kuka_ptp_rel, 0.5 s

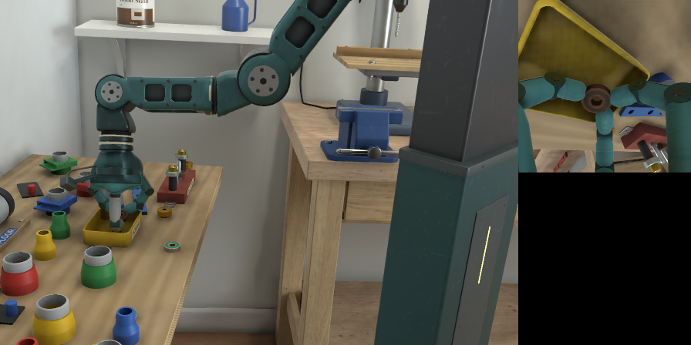R joints -42 25 62 20 -90 81, 417 282 25, 26 -22 -94, 72 -61 34, 22, tips 0 -29 136, 13 7 136, -13 7 135. Torso joints 774. Base. Camera -500 880 501, 65 -69 -33, -72 -70 6

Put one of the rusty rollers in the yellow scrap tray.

PTP_REL {A1 0.00, A2 0.02, A3 -0.29, A4 0.00, A5 0.25, A6 -0.09}
GRIP(28.3)
SET_thumb({thumb_x 0.0, thumb_y -6.4, thumb_z 7.1})
SET_index({index_x 3.6, index_y 4.3, index_z 1.5})
SET_middle({middle_x -3.6, middle_y 4.3, middle_z 1.4})
